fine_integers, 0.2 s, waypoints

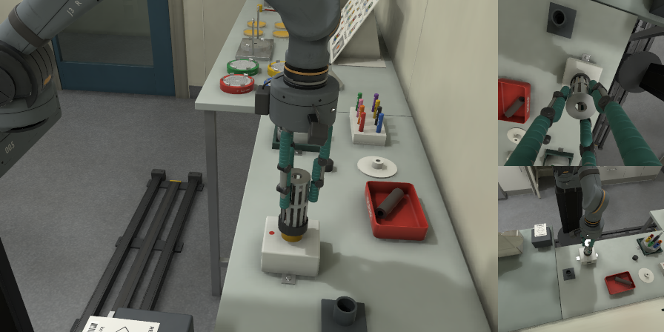R 622 18 145, -1 0 -100, -54 -84 0, 45. Base. Camera 619 -633 613, -10 83 -54, 99 12 1
62228,1772,14530,30131,-8778,-81,4469,0,0,0

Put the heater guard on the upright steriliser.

62216,1872,14361,30132,-8782,-80,3385,6,0,0
